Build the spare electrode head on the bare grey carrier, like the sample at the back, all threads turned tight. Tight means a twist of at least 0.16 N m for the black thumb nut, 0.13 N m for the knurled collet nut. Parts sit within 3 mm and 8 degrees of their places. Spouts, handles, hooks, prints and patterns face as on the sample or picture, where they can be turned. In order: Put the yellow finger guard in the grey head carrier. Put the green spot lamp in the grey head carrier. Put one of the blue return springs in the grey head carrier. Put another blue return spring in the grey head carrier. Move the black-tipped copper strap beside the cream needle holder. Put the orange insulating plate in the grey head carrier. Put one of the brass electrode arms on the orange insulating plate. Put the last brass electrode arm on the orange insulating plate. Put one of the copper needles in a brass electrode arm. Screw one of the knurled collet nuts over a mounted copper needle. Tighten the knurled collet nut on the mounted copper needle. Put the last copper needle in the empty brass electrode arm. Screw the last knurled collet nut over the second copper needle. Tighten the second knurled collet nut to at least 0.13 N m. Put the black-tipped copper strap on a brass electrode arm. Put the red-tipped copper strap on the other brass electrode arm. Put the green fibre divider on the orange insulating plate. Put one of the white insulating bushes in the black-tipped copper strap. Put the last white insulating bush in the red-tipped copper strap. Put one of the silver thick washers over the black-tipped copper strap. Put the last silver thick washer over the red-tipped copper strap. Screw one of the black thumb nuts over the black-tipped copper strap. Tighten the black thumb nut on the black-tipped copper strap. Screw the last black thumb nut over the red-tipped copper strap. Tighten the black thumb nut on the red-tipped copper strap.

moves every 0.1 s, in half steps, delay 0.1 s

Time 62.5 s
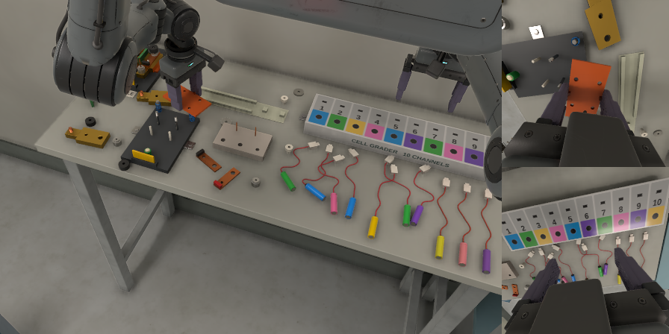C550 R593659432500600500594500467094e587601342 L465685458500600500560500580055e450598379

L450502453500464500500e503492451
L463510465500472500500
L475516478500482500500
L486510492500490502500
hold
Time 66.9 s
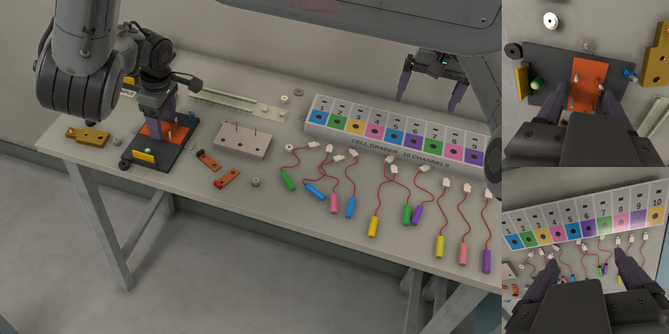C550 R593659432500600500594500467094e587601342 L453695447500600500534500594063e447596371

L500460508500532500500e484496503
L498468519500560500500e462492526
L494478530500578500500
L495490536498586500500
L495496538498588500500
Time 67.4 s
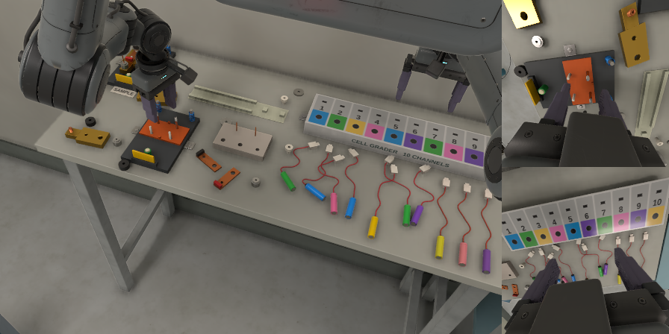C550 R593659432500600500594500467094e587601342 L453686452499600501574500568050e438594378

L494498540500588498500
L493500538500586498500
L495500538500586500500
L497500537500586500500
L495500538498586500500
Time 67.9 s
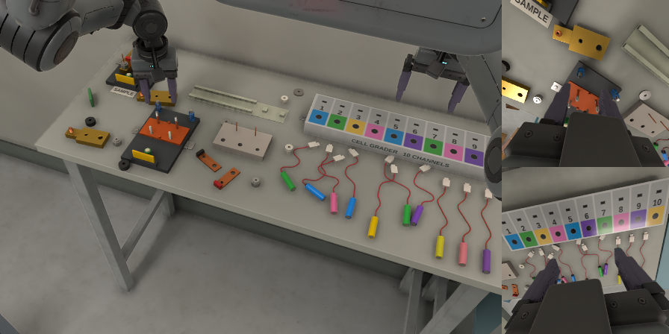C550 R593659432500600500594500467094e587601342 L451686462500600501599500489050e426588396

L493502538498588500500
L495502538500588500500
L495504536500586500500
L495506536500586500500
L495510536500588498500
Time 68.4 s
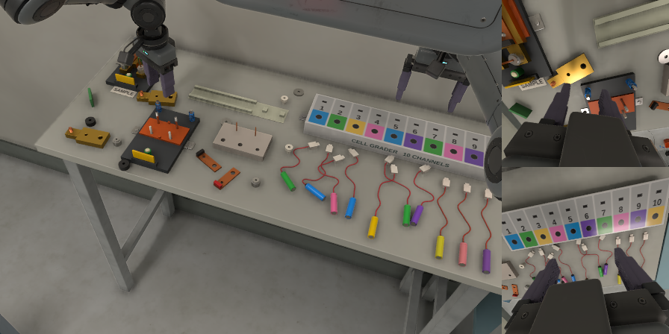C550 R593659432500600500594500467094e587601342 L449686473500600500558500419050e422581412

L496516531500586500500
L498524521500574500500
L502528508500558500500
L500518502500534500500
L500506500
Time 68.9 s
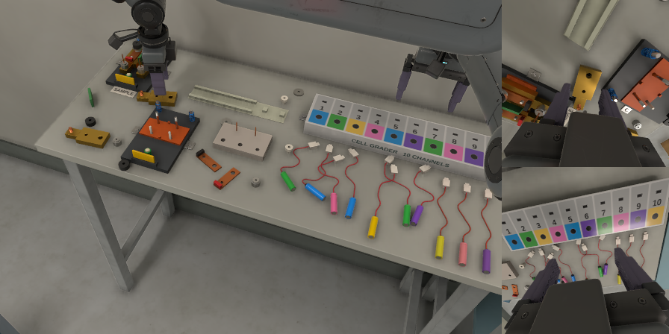C550 R593659432500600500594500467094e587601342 L449692478500600500494500400050e425579422

hold
hold
hold
hold
L500524498
L501548496
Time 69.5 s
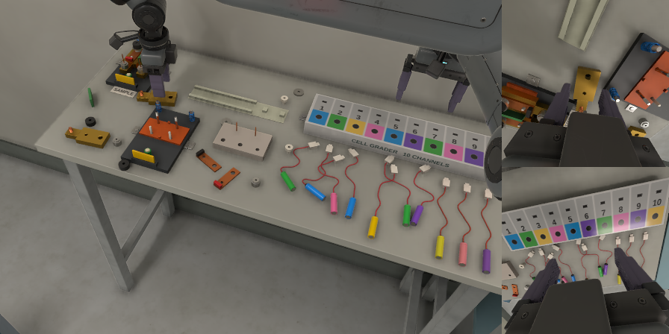C550 R593659432500600500594500467094e587601342 L448693479500600500492500400050e426580422

L504546497
L500530500
L496514501
hold
L500500500
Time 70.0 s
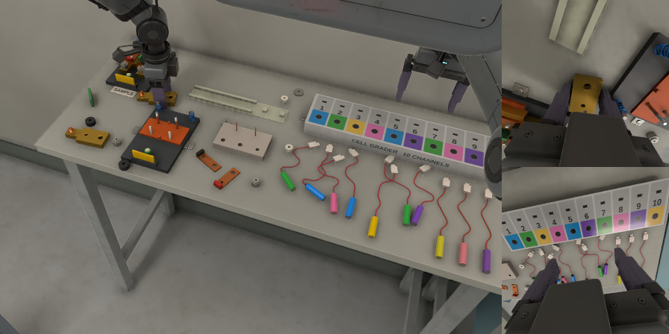C550 R593659432500600500594500467094e587601342 L449702478500600500492500400050e431582424

hold
L500500500500500500484
hold
hold
hold
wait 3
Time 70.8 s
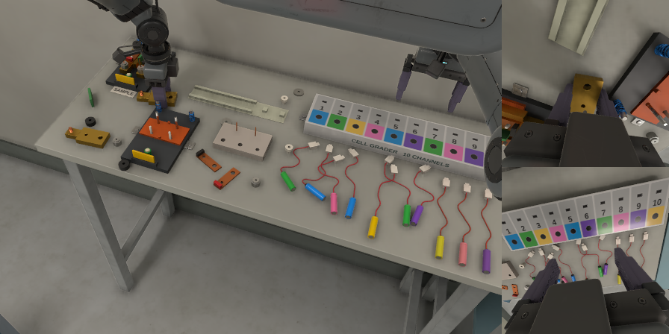C550 R593659432500600500594500467094e587601342 L449702478500600500492500400041e431582424

hold
L500484500500500500490
L500464500500494500500
L500436498500466500500
L504420489500438500500
L512436459500424500500
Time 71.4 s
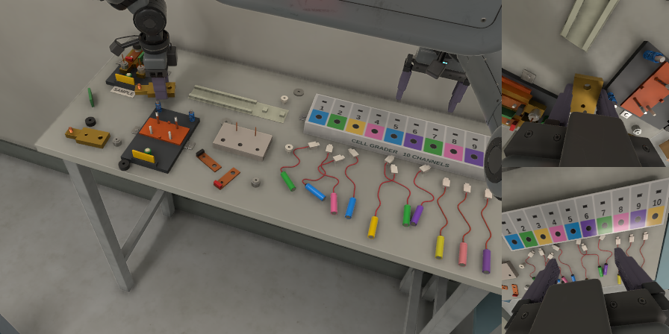C550 R593659433500600500594500467094e587601342 L449689477500600500517500402041e423579418

L523466428500420500500
L529488409500418498500
L531496406500418500500e498520405
L527500409500422500500
L526504415500428500500
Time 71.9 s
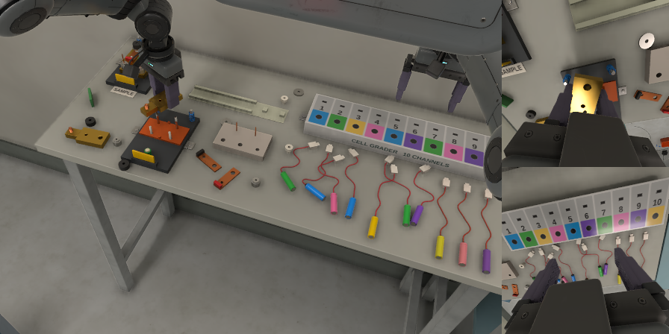C550 R593659432500600500594500467094e587601342 L456685456500600500577500436041e419582399

L517510442500446500500
L510514469500468500500
L504508491
L500502498498498500500
hold
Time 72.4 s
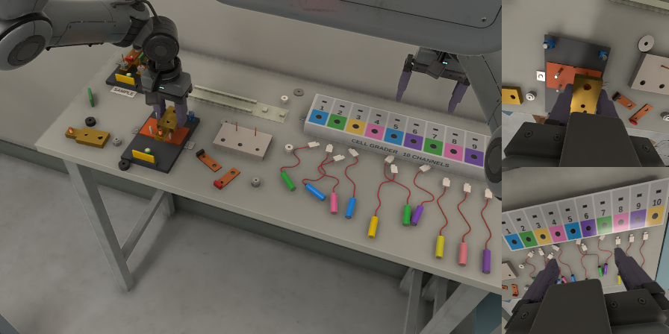C550 R593659432500600500594500467094e587601342 L459687445500600500594500466041e422585384

L500498500500500500500
hold
hold
L500512500
L500526500
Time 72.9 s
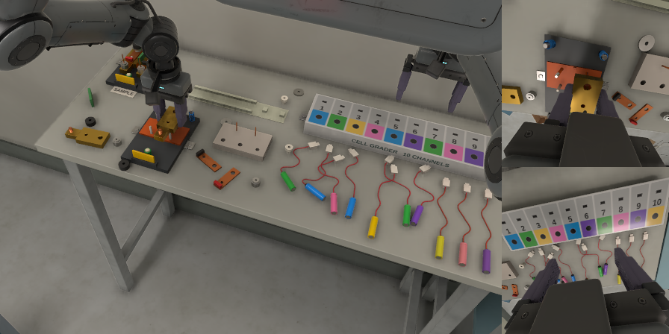C550 R593659432500600500594500467094e587601342 L459688445500600500594500466041e422585385

L500526500
L500516500
L500508500
hold
L500498500
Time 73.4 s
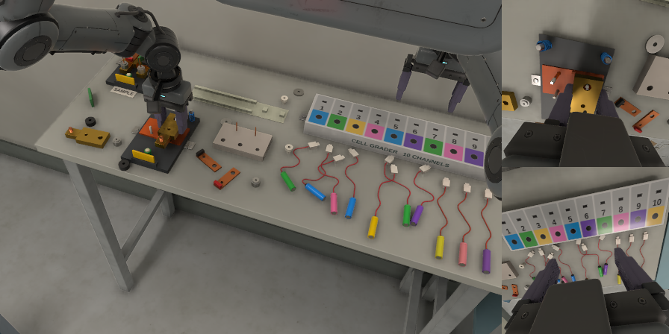C550 R593659432500600500594500467094e587601342 L459693445500600500594500466041e423586386

hold
L500500500
L500510500
L500522500500500498500
L500522500
L500514500
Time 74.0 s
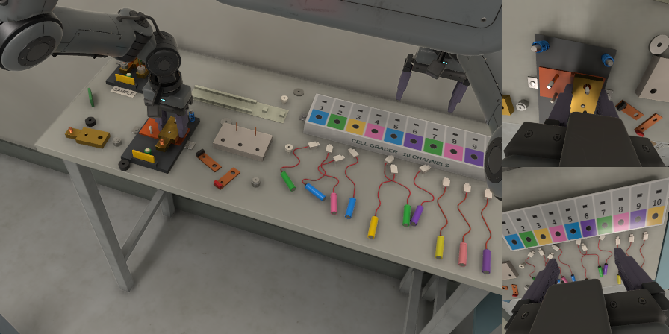C550 R593659432500600500594500467094e587601342 L459697445501600500594499466041e424587387

hold
L500500500
hold
hold
L500502500500500500510
L500502500500500500508
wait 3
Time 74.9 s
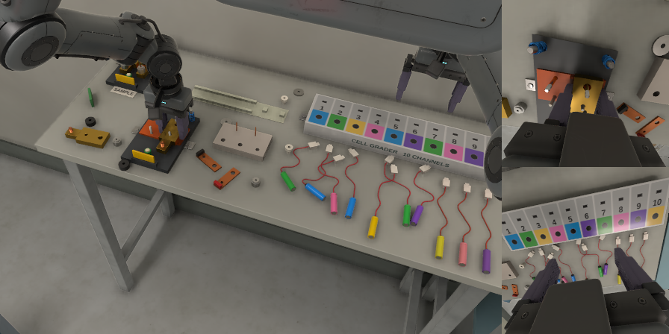C550 R593659432500600500594500467094e587601342 L459698445500600500594500466041e425587387

hold
hold
hold
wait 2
L500488498
L500470500
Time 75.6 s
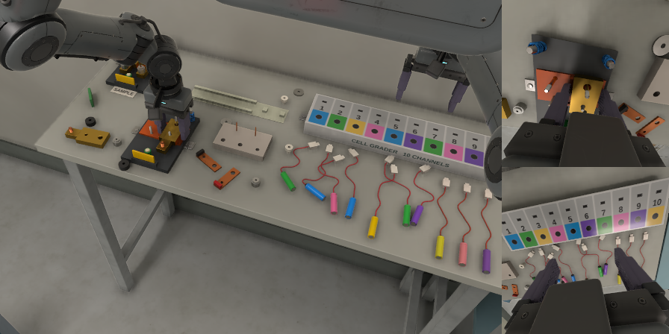C550 R593659432500600500594500467094e587601342 L459698445501600500594499466049e425587387

L486454501500510500500
L462442501500530500500
L431450501500552500500
L407476502500566500500
L396500502500574500500
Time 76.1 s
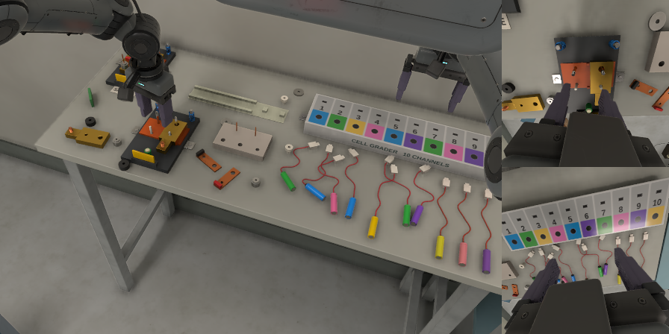C550 R593659433500600500594500467094e587601342 L445685445501600500576500435049e411576389

L393512503500576500500
L393514503500576500500
L394516502500576502500
L394518502500576502500
L396520502500576500500
